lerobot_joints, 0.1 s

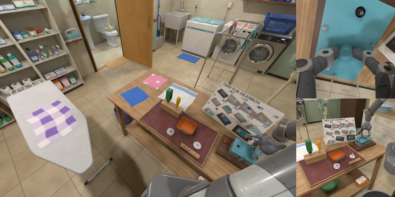R joints 62 38 14 105 -27 42 -35, 403 -429 914, 2 -4 -100, 97 -26 3, 20, tips 0 -23 175, 30 100 174, 0 21 177, -30 97 176. Torso joints 809. Base. Camera 20 169 1680, 69 11 -71, 16 -99 0
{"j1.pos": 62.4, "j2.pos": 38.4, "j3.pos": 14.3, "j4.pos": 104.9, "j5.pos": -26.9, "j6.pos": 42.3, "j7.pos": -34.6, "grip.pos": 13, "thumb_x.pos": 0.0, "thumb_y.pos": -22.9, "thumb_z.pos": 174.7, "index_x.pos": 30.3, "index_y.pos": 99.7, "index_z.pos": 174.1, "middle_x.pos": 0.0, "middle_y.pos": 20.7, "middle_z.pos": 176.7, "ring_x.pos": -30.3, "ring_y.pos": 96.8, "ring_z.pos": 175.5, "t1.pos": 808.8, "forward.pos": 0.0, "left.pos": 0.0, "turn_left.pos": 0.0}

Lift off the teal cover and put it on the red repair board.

{"j1.pos": 64.1, "j2.pos": 38.4, "j3.pos": 15.5, "j4.pos": 104.6, "j5.pos": -25.8, "j6.pos": 43.1, "j7.pos": -36.7, "grip.pos": 4, "thumb_x.pos": 0.0, "thumb_y.pos": 5.4, "thumb_z.pos": 161.8, "index_x.pos": 30.3, "index_y.pos": 95.2, "index_z.pos": 176.1, "middle_x.pos": 0.0, "middle_y.pos": -20.3, "middle_z.pos": 154.7, "ring_x.pos": -30.3, "ring_y.pos": 94.5, "ring_z.pos": 176.6, "t1.pos": 808.9, "forward.pos": 0.1, "left.pos": 0.0, "turn_left.pos": 0.0}
